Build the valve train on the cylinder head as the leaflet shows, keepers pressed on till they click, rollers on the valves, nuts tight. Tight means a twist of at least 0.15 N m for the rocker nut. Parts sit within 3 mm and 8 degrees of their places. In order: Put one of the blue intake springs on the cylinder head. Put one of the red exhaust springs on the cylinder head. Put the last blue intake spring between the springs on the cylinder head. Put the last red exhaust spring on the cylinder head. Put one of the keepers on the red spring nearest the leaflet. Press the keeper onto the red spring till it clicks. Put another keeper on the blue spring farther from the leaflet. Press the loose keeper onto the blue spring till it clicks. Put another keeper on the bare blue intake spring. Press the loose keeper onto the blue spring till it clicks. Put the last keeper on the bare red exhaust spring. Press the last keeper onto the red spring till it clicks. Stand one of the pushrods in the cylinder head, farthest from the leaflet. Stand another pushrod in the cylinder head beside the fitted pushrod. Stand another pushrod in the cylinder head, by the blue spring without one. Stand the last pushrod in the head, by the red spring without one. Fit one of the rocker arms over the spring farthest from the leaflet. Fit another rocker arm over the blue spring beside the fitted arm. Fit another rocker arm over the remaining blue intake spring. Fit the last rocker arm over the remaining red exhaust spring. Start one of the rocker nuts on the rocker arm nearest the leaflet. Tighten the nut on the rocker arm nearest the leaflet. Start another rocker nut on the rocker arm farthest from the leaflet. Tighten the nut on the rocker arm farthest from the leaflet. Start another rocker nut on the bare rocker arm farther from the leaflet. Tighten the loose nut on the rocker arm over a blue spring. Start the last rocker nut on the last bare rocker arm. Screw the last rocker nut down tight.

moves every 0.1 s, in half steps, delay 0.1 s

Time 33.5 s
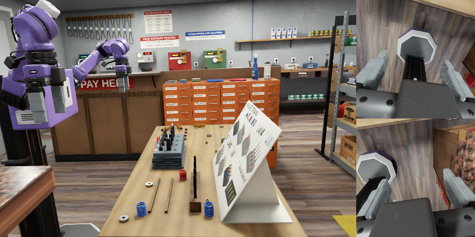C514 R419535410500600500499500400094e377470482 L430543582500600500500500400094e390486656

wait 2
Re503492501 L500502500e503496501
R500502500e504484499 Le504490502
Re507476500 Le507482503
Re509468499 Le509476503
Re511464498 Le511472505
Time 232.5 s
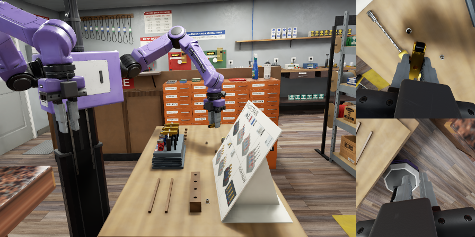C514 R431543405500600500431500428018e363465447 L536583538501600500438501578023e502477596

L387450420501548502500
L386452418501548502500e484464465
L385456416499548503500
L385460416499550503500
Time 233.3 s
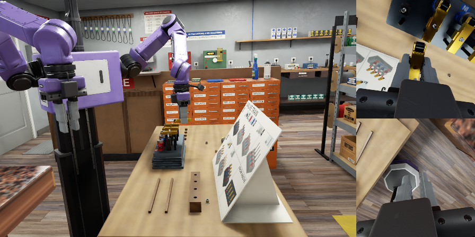C514 R431543405500600500431500428018e363465447 L499570511501600500489500599023e496466579

L415524439499536503500
L445534462499524503500
L473530482498512501500
hold
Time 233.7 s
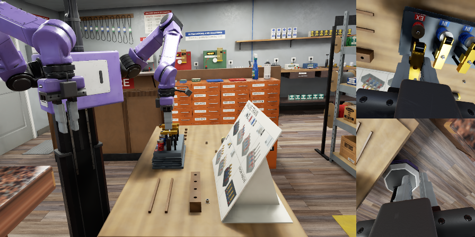C514 R431543405500600500431500428018e363465447 L488575503500600501506499600023e495468568

hold
hold
hold
L500506500
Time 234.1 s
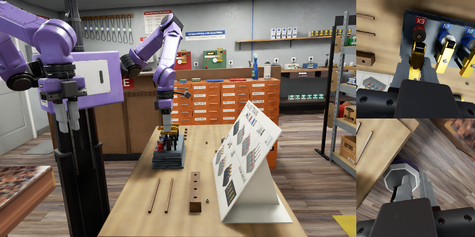C514 R431543405500600500431500428018e363465447 L487575503500600500506500600023e495468568

L500512500
L500516500
L500518500
L500522500
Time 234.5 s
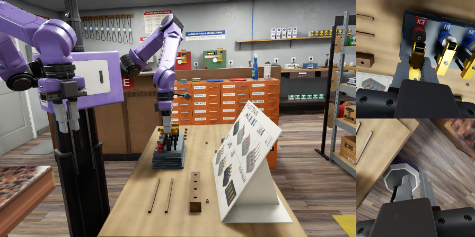C514 R432543405500600500431500428018e363465447 L488578503500600500506500600023e496469567

L500526500
L500528500
L500528500
L500526500
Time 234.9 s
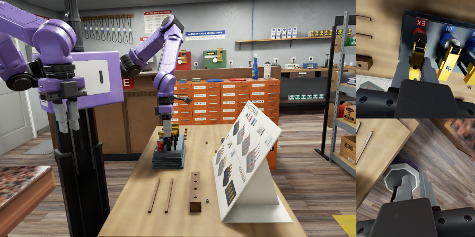C514 R431543405500600500431500428018e363465447 L488582503500600500506500600023e496470564

L500522500
hold
hold
hold
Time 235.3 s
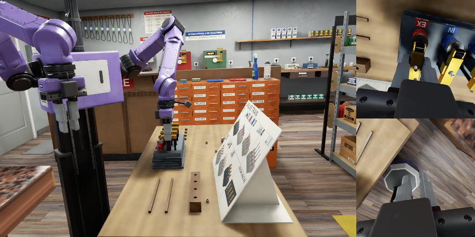C514 R431543405500600500431500428018e363465447 L488585503500600500506500600023e497472563

hold
L500500500500500500511
hold
hold
hold
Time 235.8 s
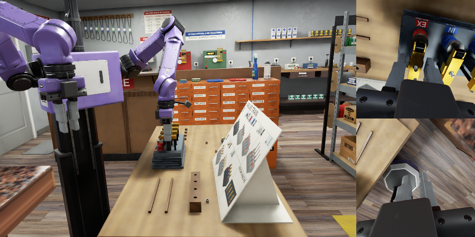C514 R431543405500600500431500428018e363465447 L488585503500600500506500600034e497472563

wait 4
L500490500
L500474500
L506450508500492500500
L520428525500478500500e491468562
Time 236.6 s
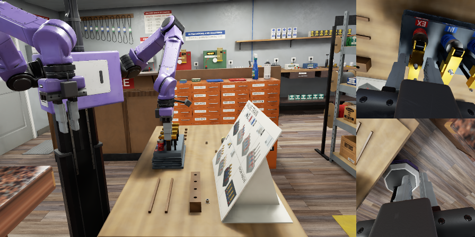C514 R432543405500600500431500428018e363465447 L488582503500600500506500600034e496470565

L539428551500454500500e490464584
L563446578500430500500
L579472599501412502492
L589494609501402502500
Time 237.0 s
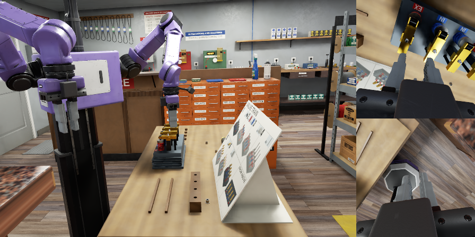C514 R431543405500600500431500428018e363465447 L496572513500600499473501596026e494464579

L591506612501398502500
L589514613502398499500
L589520613502398499500e484492552
L589524613502400499500
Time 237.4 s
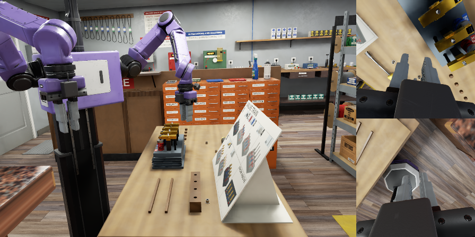C514 R432543405500600500431500428018e363465447 L510573529500600499429500571026e492462589

L591526612503400501500
L591528612503400501500
L593530611502400499500
L591532612502400499500e509512513
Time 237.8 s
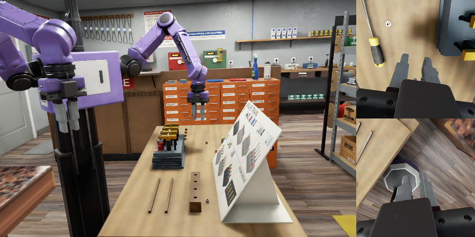C514 R432543405500600500431500428018e363465447 L526578550499600499401499514026e490462596

L591534612502400499500e515520512
L588536612502400499500e522528511
L588540612502402499500e526534509
L589540609502402499500e530540509
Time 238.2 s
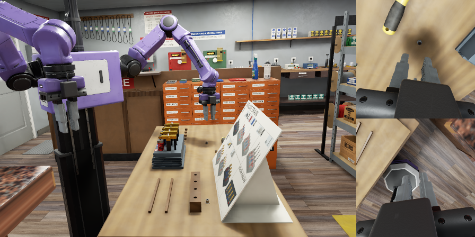C514 R431543405500600500431500428018e363465447 L541584568500600499409499458026e493466599

L587542610502404499500e532548507
L588542607502404499500e534554508
L586544608502404499500e537564511
L585546607502404499500
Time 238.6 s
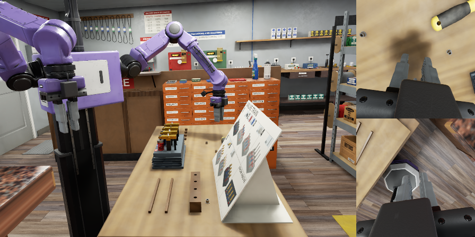C514 R431543405500600500431500428018e363465447 L554590584500600500440499420026e498473600

L584552605502406499500
L583554601502410499500
L571554587502422499500
L552548566501442497500
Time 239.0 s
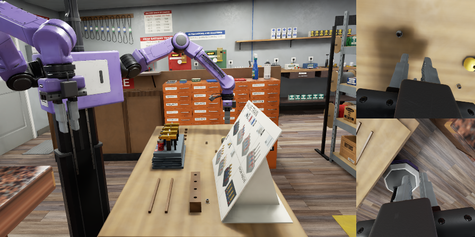C514 R431543405500600500431500428018e363465447 L568598601499600500489500401026e504486602

L533534541501464497500
L515518519501482497500
L506506505
hold
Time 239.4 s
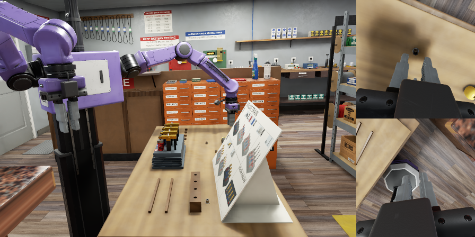C514 R432543405500600500431500428018e363465447 L573604608500600500511500401026e507497602

hold
hold
L498508501500488500500
L499514503500478500500
L500524500500478500500
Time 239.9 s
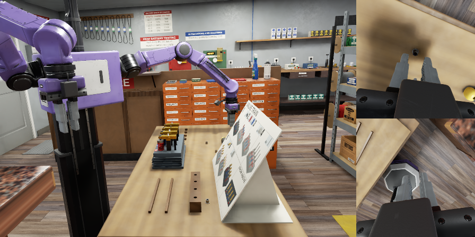C514 R432543405500600500431500428018e363465447 L573605608500600500514500401026e508498602

L502530499
L500534500
L501536502
L500532500
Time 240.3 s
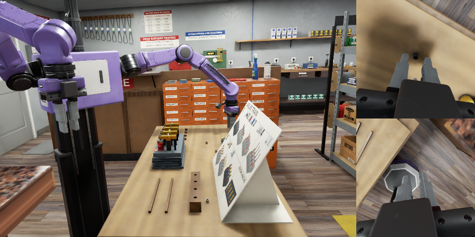C514 R432543405500600500431500428018e363465447 L573610608500600500522501402026e509502601

L500526500
hold
hold
hold
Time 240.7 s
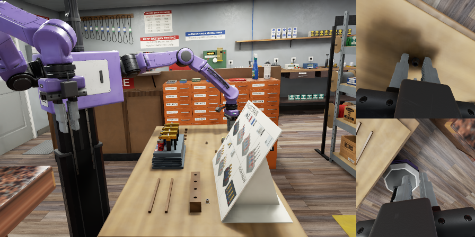C514 R432543405500600500431500428018e363465447 L573614608500600500522500402026e509505601

L498500501500498500474
hold
hold
L500500500
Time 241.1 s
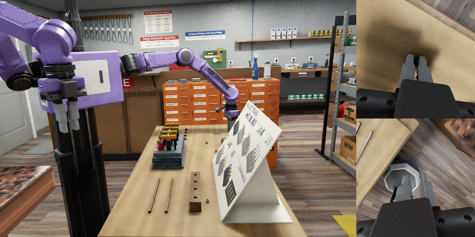C514 R431543405500600500431500428018e363465447 L573614608500600500523500403009e509505601

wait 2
L497486495
L490472485
L470454460500496500500
L448446434500492500500
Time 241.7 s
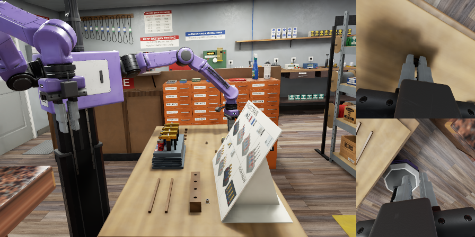C514 R432543405500600500431500428018e363465447 L572611607500600500522500403009e508500600

L430442415500488500500
L420444407500486500500
L418448404499486503500
L416452402499486503500
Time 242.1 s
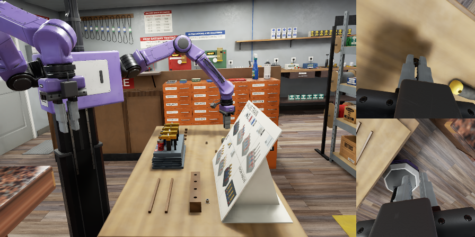C514 R431543405500600500431500428018e363465447 L562602593501600500529500404009e505482592

L415454400499486503500e464422440
L414456399499486503500
L416458398498486501500
L415458396500486500500
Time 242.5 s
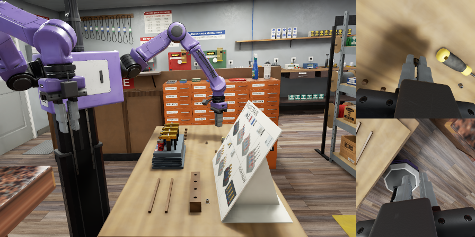C514 R432543405500600500431500428018e363465447 L548595577500600500536500407009e498470582

L415460396500486500500
L415462396501486502500
L415462396499486503500
L415464396499486503500
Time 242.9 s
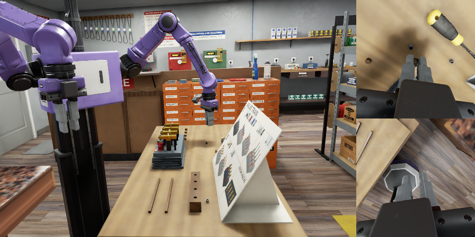C514 R431543405500600500431500428018e363465447 L534588560501600500544500410009e489461569

L415464396498486501500
L414466394498486501500
L414466394498486501500
L414466394499486503500
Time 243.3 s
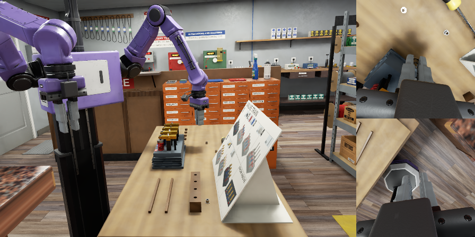C514 R431543405500600500431500428018e363465447 L520582543501600500551500414009e477455558

L414468394499486503500e427480450
L414470394499486503500e425484454
L412472395498486501500e426488456
L411474394498486501500e425494457
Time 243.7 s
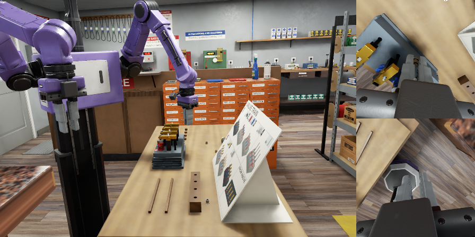C514 R431543405500600500431500428018e363465447 L506576525500600500558500419009e464452550

L414478394498486501500e427498457
L417484399499488503500e436506459
L434494417499490503500e460508469
L452504441e485508481
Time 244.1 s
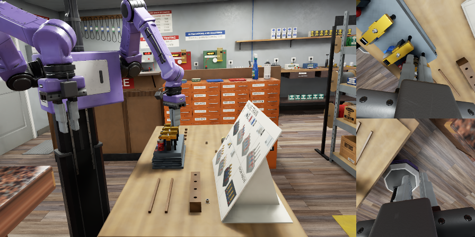C514 R431543405500600500431500428018e363465447 L492573509500600500564500423009e453452543

L473508468498496501500e502506492
L488506486e505502497
Le503500501
hold
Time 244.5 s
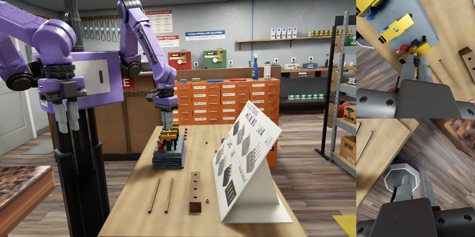C514 R432543405500600500431500428018e363465447 L488574503500600500566500425009e453453542

hold
hold
hold
L500506500
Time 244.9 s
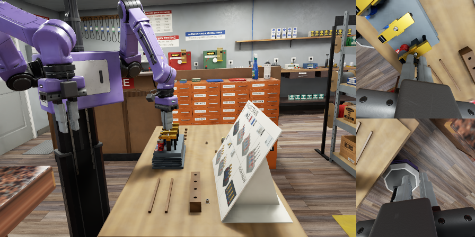C514 R431543405500600500431500428018e363465447 L488574503500600500566500425009e453453542

L501512502
L501514502
L500514500
L500516500
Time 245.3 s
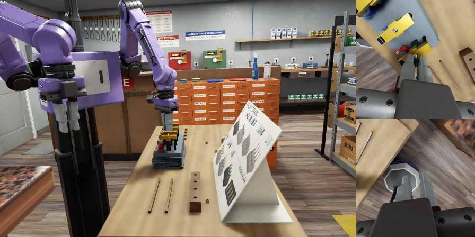C514 R431543405500600500431500428018e363465447 L488576503500600500566500425009e454454541

L498518501
L500518500
L500516500
hold
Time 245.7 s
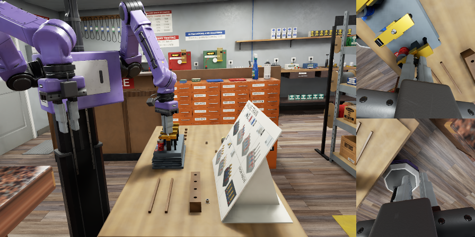C514 R431543405500600500431500428018e363465447 L488579503500600500566500425009e455455539

hold
hold
L500502500500544500500
L500502500500588500500
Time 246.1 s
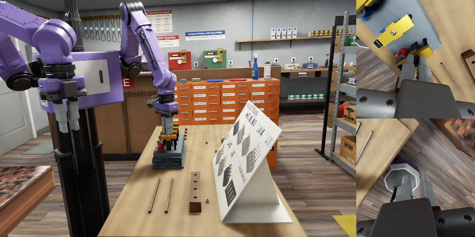C514 R431543405500600500431500428018e363465447 L488579503500600500563500422009e456455539

L500502500500624500500
L500502500500634500500
L500502500500636500500
L500502500500636500500e561504536
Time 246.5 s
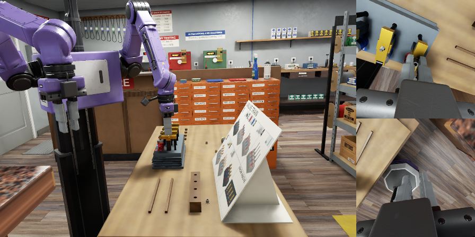C514 R431543405500600500431500428018e363465447 L488579503500600500495500400009e463455544

L500502500500636500500
L500502500501638502500
L500502500501638502500
L500502500501638502500
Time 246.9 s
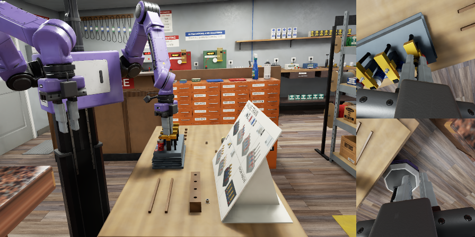C514 R431543405500600500431500428018e363465447 L488579503500600500425500434009e473456550

L500502500500636500500
L500502500500636500500
L500502500500636500500e564532544
L500502500500636500500
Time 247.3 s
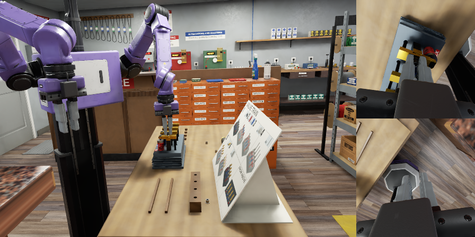C514 R431543405500600500431500428018e363465447 L488579503500600500400500507009e483459556

L500502500500636500500
L500502500501636502500
L500502500501638502500
L500502500500638500500e554550541
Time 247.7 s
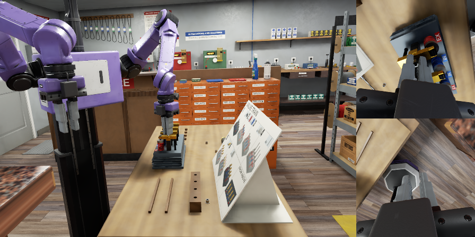C514 R431543405500600500431500428018e363465447 L488579503500600500434500575009e492466563

L500502500498638501500
L500502500498636501500
L500502500500636500500
L500502500500636500500e535548527
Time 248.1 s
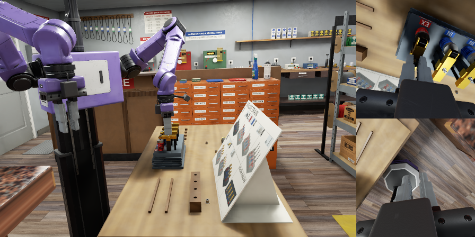C514 R431543405500600500431500428018e363465447 L488579503500600500508500600009e500474569

L500502500500638500500
L500502500501638502500
L500502500501638502500e526544524
L500502500500636500500
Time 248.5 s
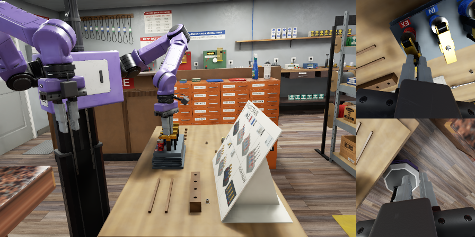C514 R431543405500600500431500428018e363465447 L488579503500600500570500572009e503479572

L500502500500636500500
L500502500500636500500e518542516
L500502500501638502500
L500502500501630502500
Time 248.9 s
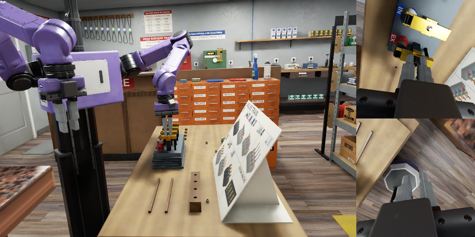C514 R431543405500600500431500428018e363465447 L488579503501600500600499491009e508488576

L500502500500594500500
hold
hold
hold
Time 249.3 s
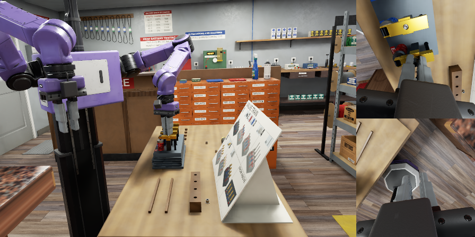C514 R431543405500600500431500428018e363465447 L488579503501600500588499452009e509490577

hold
L500502500501500502510
L500502500501500502508
hold
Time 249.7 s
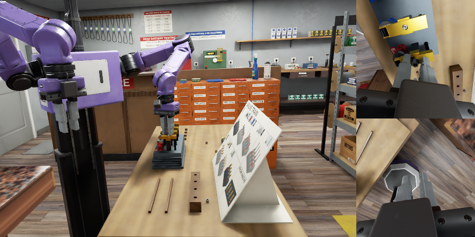C514 R431543405500600500431500428018e363465447 L488580503500600500588500452017e509490577

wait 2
L498498501
L498498501500492500500
L498498501500454500500
L500498500500412500500e494482495
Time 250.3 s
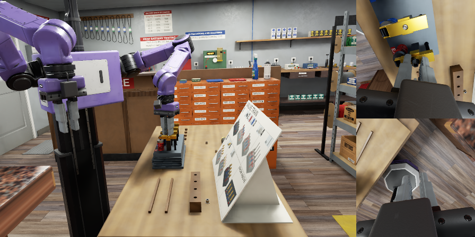C514 R431543405500600500431500428018e363465447 L488579503500600500589500454017e508490576

L500498500499378498500
L500500500499366498500
L500500500500362500500e485464488
L500500500500360500500
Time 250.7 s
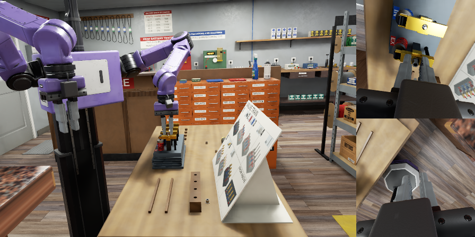C514 R431543405500600500431500428018e363465447 L488579503500600500598500518017e506485575

L500498500500360500500
L500498500500360500500e477462477
L500498500500360500500
L500500500500360500500
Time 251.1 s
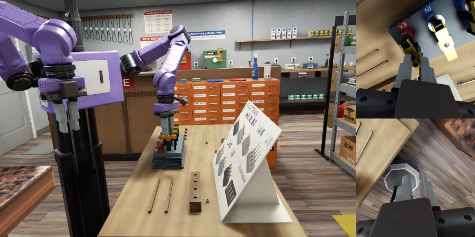C514 R431543405500600500431500428018e363465447 L487579503500600500555500584017e503478572

L500500500500360500500e467456469
L500500500500360500500
L500500500500360500500
L500498500500360500500e456454464
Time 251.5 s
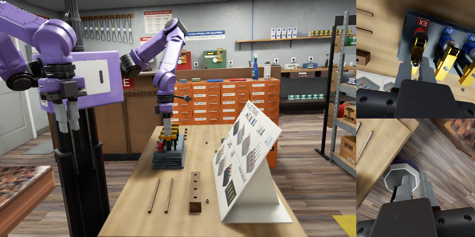C514 R431543405500600500431500428018e363465447 L487579503500600500477500597017e497470567

L500498500500362500500
L500498500500362500500
L500500500500362500500
L500500500501360502500
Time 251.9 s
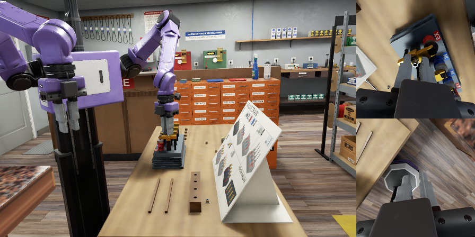C514 R431543405500600500431500428018e363464447 L487579503500600500414500551017e488462560

L500500500501360502500e444470461
L500498500500360500500
L500500500500362500500
L500498500500362500500
